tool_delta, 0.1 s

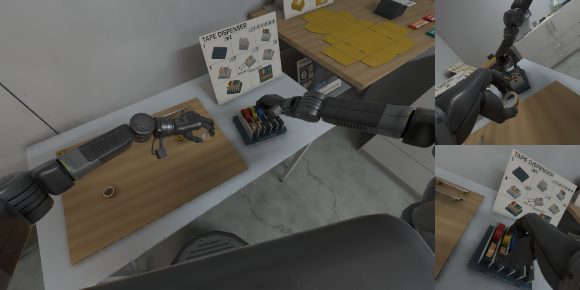R 164 561 498, -29 95 9, -33 -18 93, 28, tips 14 16 124, 15 77 125, 6 43 73, -10 40 62, -22 39 57. L -39 556 404, 49 86 16, -78 51 -36, 30, tips 15 -21 124, 24 -66 126, 6 -66 125, -10 -42 56, -22 -42 51. Base. Head -13 56. Camera 678, 0 84 55, 100 0 0

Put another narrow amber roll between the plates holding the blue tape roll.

R543500490512524506501t500500500i500500500m500501501r500499503l500500501 L501499512502501500485t502482496i499509498m500507497r500500500l500500500 B500500500
